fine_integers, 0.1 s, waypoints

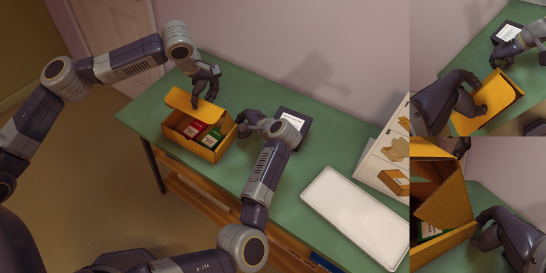R 688 -115 865, -9 39 -91, 76 62 19, 25, tips 15 27 124, 23 66 125, 6 67 126, -10 41 66, -22 39 59. L 613 -18 1013, -26 2 -97, -96 8 26, 48, tips 15 -15 125, 24 -77 125, 6 -78 126, -10 -40 66, -22 -39 60. Base. Camera 174 -383 1598, 46 38 -80, 60 -80 -3
68826,-11529,86545,-11757,-25986,-4807,2464,1534,2675,12403,2345,6627,12529,612,6651,12552,-965,4055,6579,-2155,3943,5927,61318,-1844,101284,20027,-21728,-2871,4759,1509,-1498,12475,2366,-7733,12542,589,-7781,12555,-1024,-4036,6593,-2173,-3876,5962,0,0,0

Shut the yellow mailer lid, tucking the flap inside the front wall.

68795,-11472,86667,-11744,-26000,-4804,2495,1461,2659,12403,2347,6623,12530,704,6689,12549,-968,4062,6516,-2134,3946,5931,60155,-2162,99262,20206,-21985,-1843,3734,1505,-2043,12373,2366,-7200,12443,589,-7228,12454,-1024,-4036,6293,-2073,-3976,5762,0,-7,2
